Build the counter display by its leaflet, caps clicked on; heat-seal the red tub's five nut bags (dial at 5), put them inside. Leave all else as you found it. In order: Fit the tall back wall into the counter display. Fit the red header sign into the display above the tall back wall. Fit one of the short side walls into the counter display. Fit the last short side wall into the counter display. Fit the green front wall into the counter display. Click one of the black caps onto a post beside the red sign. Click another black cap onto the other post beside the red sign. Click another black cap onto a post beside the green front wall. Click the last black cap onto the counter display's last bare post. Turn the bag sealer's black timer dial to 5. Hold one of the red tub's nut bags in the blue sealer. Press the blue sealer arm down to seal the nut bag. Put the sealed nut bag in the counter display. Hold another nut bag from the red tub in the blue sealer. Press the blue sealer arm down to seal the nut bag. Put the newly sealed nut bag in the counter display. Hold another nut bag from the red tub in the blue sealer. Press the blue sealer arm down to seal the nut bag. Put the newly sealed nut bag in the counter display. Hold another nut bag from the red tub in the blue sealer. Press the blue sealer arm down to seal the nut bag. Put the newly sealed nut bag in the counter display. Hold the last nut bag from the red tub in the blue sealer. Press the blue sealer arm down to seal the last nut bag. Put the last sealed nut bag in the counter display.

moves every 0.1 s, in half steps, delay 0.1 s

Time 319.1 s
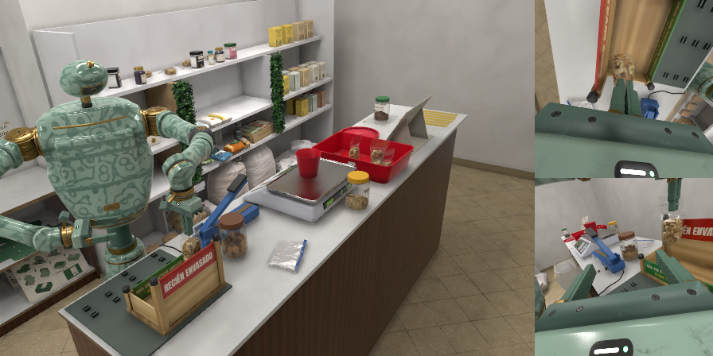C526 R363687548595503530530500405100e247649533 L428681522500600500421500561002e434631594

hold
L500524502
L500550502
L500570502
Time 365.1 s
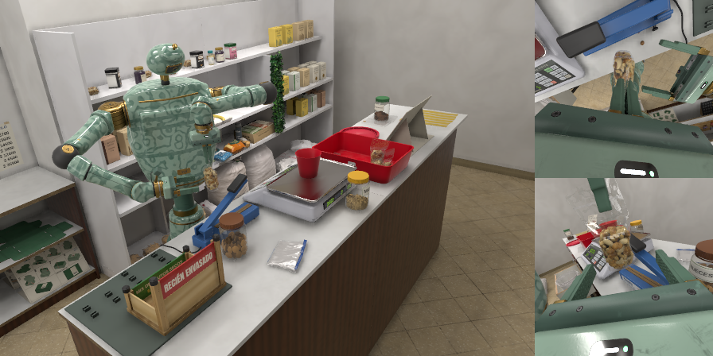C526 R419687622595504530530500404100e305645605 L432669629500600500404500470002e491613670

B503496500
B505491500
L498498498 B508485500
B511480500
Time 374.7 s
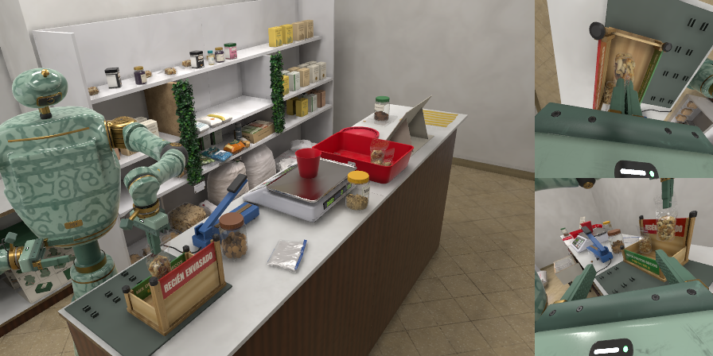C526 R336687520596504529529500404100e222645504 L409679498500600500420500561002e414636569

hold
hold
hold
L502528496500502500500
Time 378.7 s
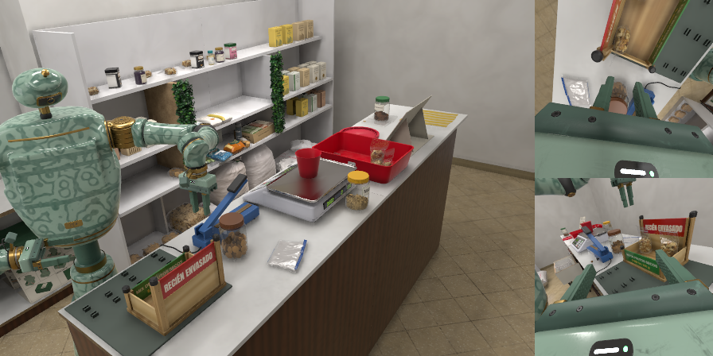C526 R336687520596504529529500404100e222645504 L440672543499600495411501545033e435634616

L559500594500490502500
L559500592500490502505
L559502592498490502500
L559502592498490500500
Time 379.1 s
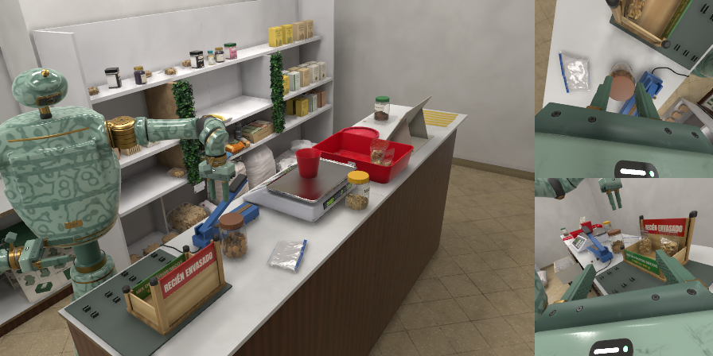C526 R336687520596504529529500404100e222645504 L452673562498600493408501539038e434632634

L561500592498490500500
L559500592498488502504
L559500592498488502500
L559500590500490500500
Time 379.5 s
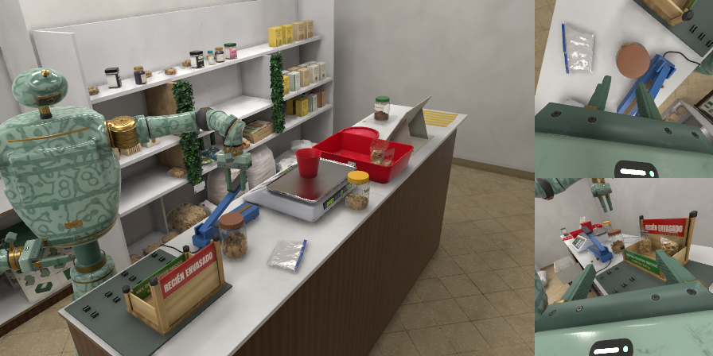C526 R336687520596504529529500404100e222645504 L467673584498600491405501530042e431629649

L559500590500490500500
L559502592498490500505
L561502592498490500500e486498531
L561500592498490500500e489502523
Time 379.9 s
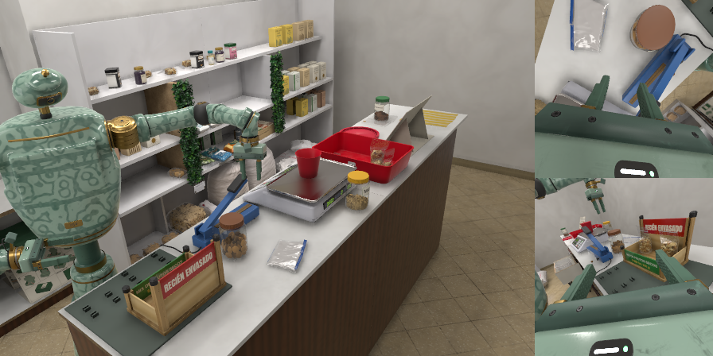C526 R336687520596504529529500404100e222645504 L478673601498599489403501524047e427627657

L559500590498490500500e493504516
L559500590498488500504
L559500590498488500500
L559502590498490500500
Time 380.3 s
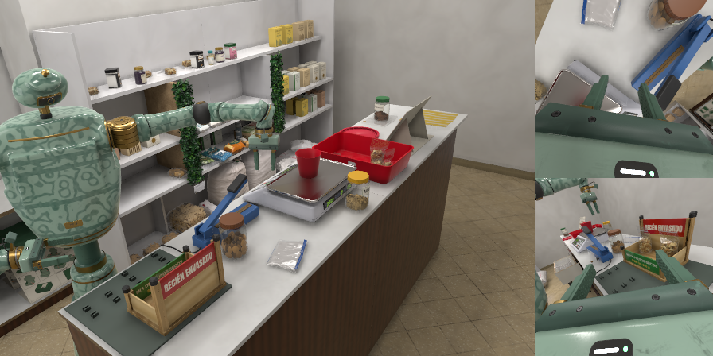C526 R336687520596504529529500404100e222645504 L490673620498599487401500516051e426627658

L552502577500492500500
L541500558500494500500
L524500533500496500500
L509500513
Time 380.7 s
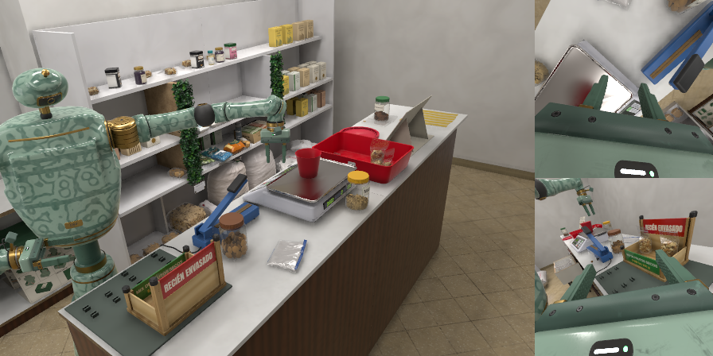C526 R336687520596504529529500404100e222645504 L499674633498599485401499512051e429628653

L502498502
hold
hold
hold
B499501500
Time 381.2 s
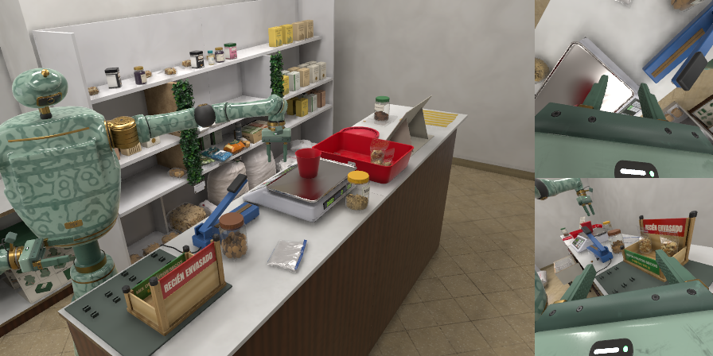C526 R336687520596504529529500404100e222645504 L499674634498599486401500512051e429628653

B498503500
B497505500
B496507500
B495509500
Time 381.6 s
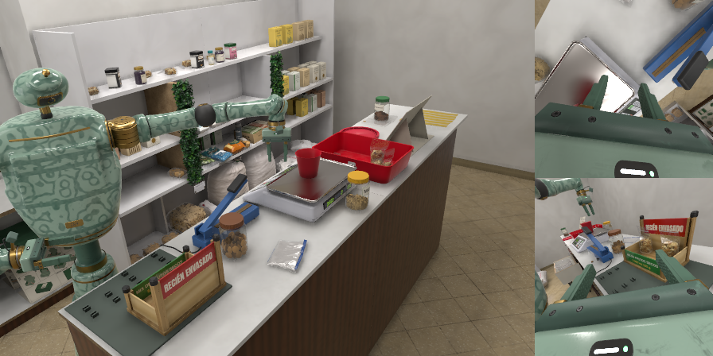C526 R337687521596504529529500404100e223645506 L500674635498599486401500512051e430628655

B495510500
B494511500
B493513500
B491515500
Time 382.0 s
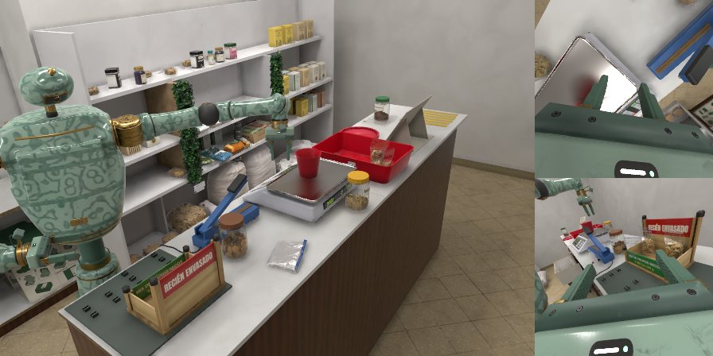C526 R341687525596504529529500404100e227645510 L504674639498599486401500512051e434628659

B490517500
B490518500
B489519500
B488521500
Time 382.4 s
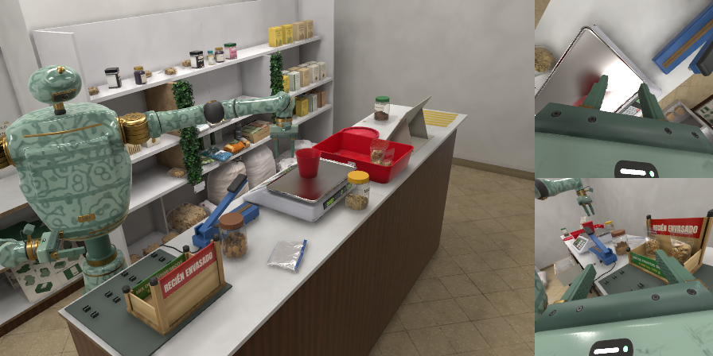C526 R345687532596504529529500404100e232645517 L508674646498599486401500512051e439628666

B488522500
B487523500
B486525500
B485527500
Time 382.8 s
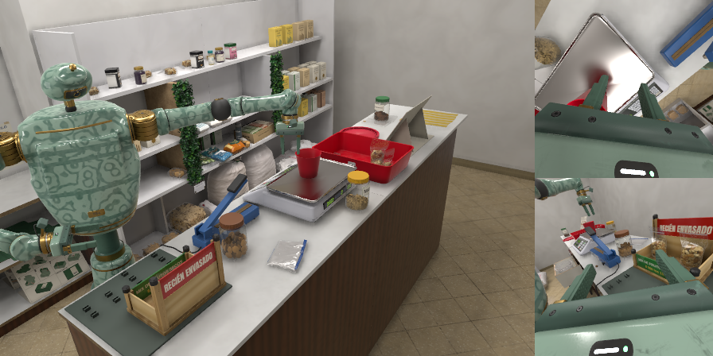C526 R352687540596504529529500404100e239645525 L515674654498599486401500512051e446628674

B484528501
B484528501
B483529500
B483531500
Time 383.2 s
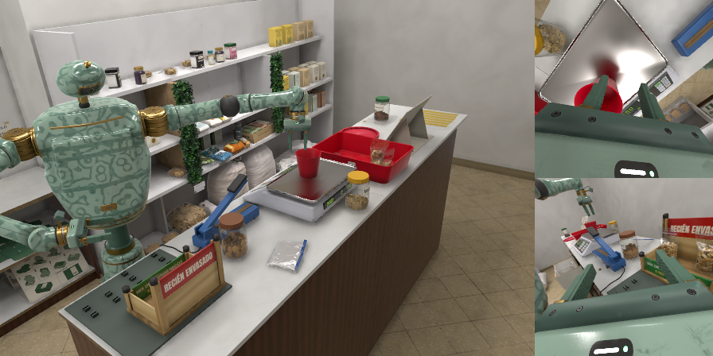C526 R362687552596504529529500404100e248645536 L525674666498599486401500511051e455628686

B482532500
B481533500
B481534500
B481534500
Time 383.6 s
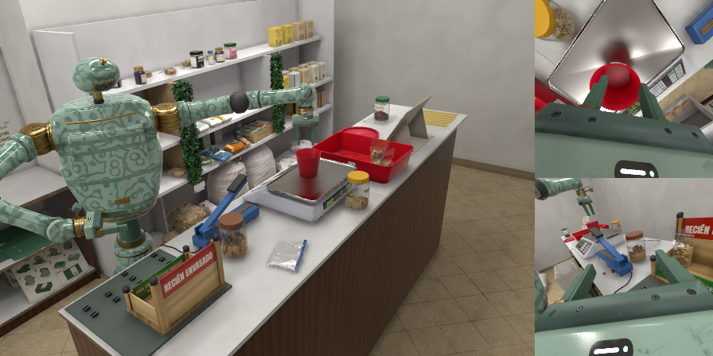C526 R370687563596504529529500404100e258645549 L533674677498599486401500511051e465628698

B480535500
B479536500
B479537500
B479537500
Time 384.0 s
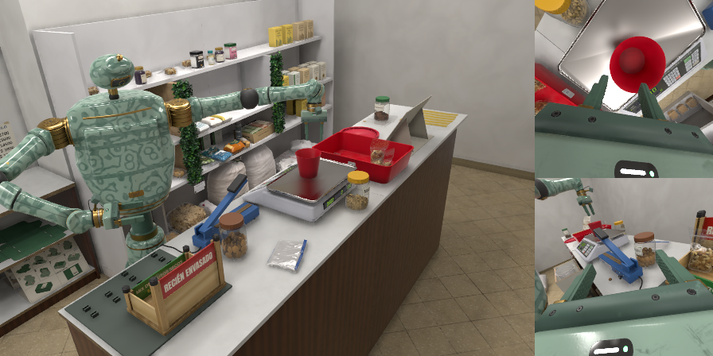C526 R381687577596504529529500404100e269645562 L544674691498599486401500511051e475628712

B479538501
B479538501
B478538500
B478539500
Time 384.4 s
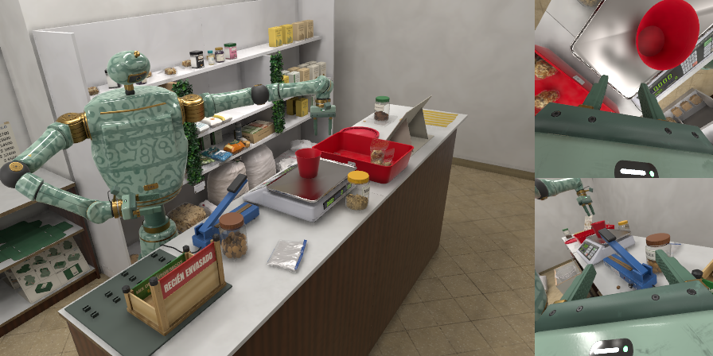C526 R393687591596504529529500404100e280645577 L555674705498599486401500511051e487628726

B478539500
B478539500
B478539500
B478539500
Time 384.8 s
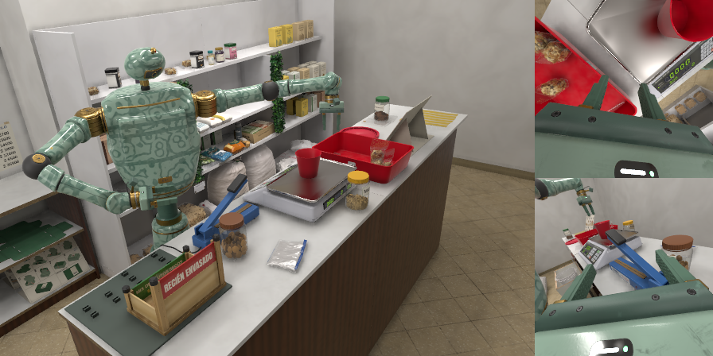C526 R405687606596504529529500404100e292645592 L567674720498599486401500511051e499628741

B478539500
B478539500
B478539501
B478538501
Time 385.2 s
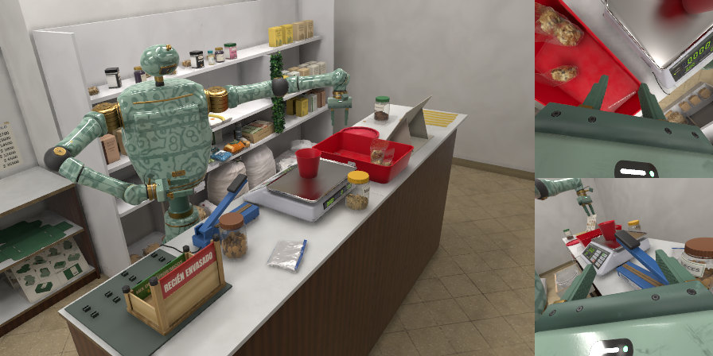C526 R416687621596504529529500404100e304645606 L579674735498599486401500511051e511628756

B478538500
B479537500
B479537500
B479536500
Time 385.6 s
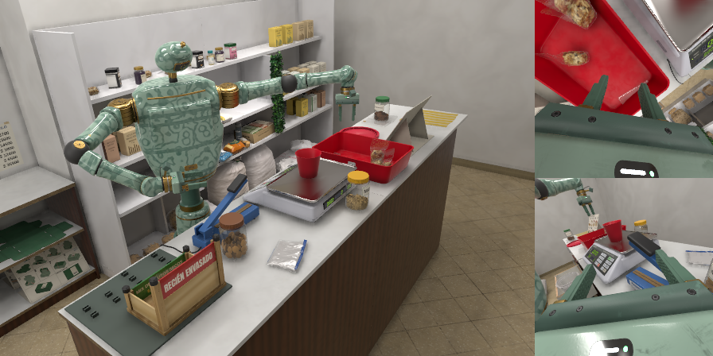C526 R428687636596504529529500404100e315645621 L590674750498599486401500511051e522628771

B480536500
B481535500
B481534500
B481533500
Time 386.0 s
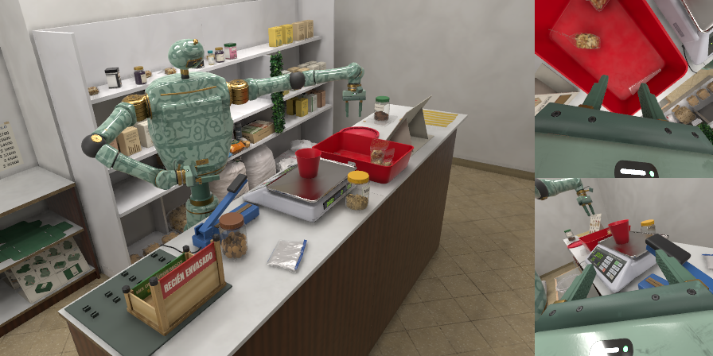C526 R439687649596504529529500404100e326645634 L601674764498599486401500511051e532628784

B481533500
B482532500
B483530500
B483529501
